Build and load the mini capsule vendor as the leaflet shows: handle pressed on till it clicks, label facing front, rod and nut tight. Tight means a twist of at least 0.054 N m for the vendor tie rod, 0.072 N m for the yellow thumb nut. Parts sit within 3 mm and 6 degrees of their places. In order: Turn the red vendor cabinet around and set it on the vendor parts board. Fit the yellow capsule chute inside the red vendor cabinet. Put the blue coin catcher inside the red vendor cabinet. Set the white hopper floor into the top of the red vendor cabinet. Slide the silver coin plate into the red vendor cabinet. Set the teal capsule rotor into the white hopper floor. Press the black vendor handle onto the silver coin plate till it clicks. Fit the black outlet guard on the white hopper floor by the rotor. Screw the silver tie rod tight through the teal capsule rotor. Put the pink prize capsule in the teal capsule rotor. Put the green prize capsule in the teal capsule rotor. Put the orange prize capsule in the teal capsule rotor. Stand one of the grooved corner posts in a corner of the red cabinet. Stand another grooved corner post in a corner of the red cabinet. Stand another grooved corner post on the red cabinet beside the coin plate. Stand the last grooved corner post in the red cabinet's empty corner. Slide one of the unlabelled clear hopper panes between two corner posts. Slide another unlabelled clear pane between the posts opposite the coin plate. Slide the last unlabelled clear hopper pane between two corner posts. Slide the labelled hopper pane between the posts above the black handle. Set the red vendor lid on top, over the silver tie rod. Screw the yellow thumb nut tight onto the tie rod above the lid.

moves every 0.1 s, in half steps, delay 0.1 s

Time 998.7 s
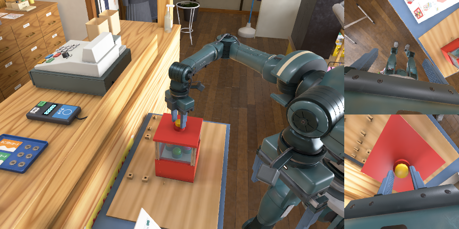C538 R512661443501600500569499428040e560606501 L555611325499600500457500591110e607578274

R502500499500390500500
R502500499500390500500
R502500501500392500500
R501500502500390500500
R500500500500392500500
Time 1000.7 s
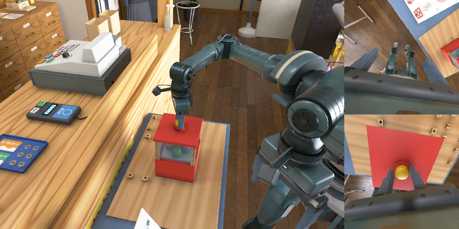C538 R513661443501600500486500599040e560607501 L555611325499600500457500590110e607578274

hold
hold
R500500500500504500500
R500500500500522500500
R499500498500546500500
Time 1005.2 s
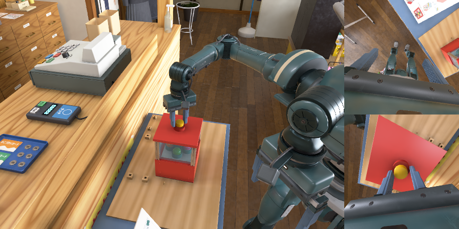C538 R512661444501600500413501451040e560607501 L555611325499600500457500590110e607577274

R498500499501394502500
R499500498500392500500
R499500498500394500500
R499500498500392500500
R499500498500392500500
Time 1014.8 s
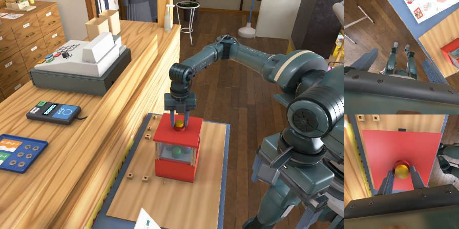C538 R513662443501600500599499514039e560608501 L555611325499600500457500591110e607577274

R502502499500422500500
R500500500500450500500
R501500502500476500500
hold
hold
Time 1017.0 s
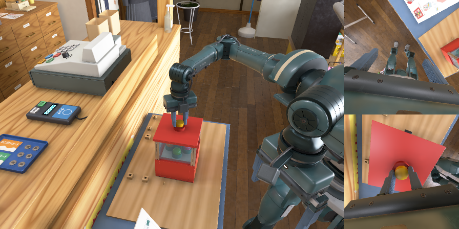C538 R513662444502600500597498522032e560607501 L556611325499600500457500591110e607577274

R497500497499566502507
R498500499500548500500
R498500499500528500500
hold
hold
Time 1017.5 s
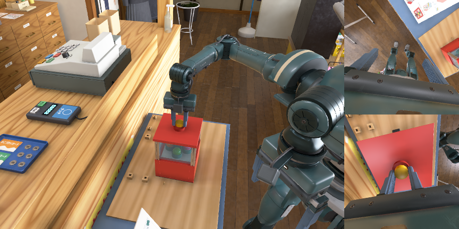C538 R513662443501600500598499479032e560607501 L555611325499600500457500590110e607577274

hold
hold
R498500501500520500500
R498500501500540500500
R496500501500548500500
R496500501500546500500
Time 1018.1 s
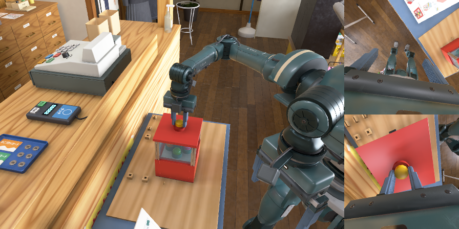C538 R513662443501600500592499462032e560607501 L555611325499600500457500591110e607577274

R498500499500530500500
hold
R498500501
hold
R498500501501500502514
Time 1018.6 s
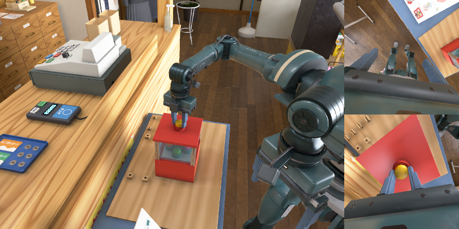C538 R513662443502600500584498446031e560608501 L555611325499600500457500591110e607577274

R498500501501500502508
R500500500500500500500
R500500500500500500497
R500496500500500500531
R500474500
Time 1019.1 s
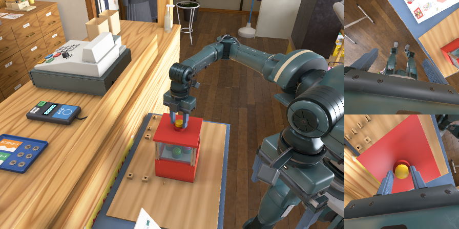C538 R512662443501600500584499446046e560608501 L555611325499600500457500590110e607577274

R502448501
R505428509
R510424522
R519438549
R530458575502500499540
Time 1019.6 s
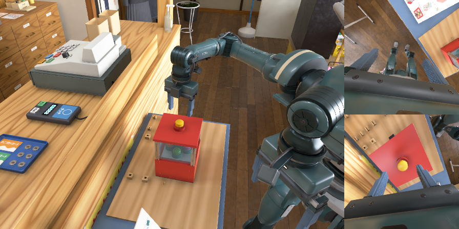C538 R514646446501600499584499446070e561605502 L555611325499600500457500590110e607577274

R538472593
R542480601499500498500
R535486584e583470525
R524490560e557484514
R512496528
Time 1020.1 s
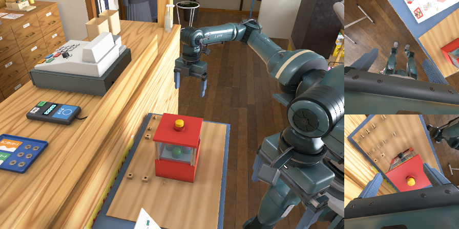C538 R523640469501600499584499446105e583595511 L556611325499600500457500591110e607577274

R503498510
hold
hold
hold
hold
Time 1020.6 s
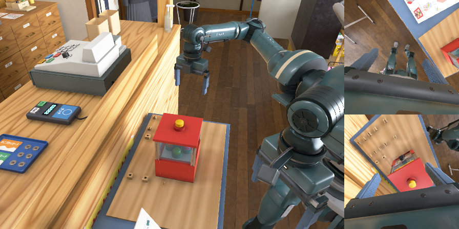C538 R524639471501600499584499446110e586594511 L555611325499600500457500590110e607577274

hold
hold
hold
hold
hold
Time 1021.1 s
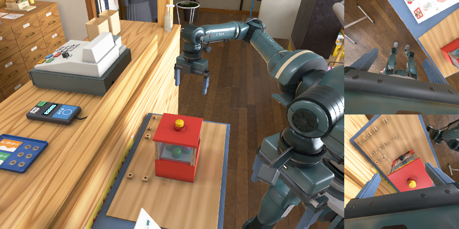C538 R524639471501600500584499446110e586594511 L555611325499600500457500591110e607577274

done
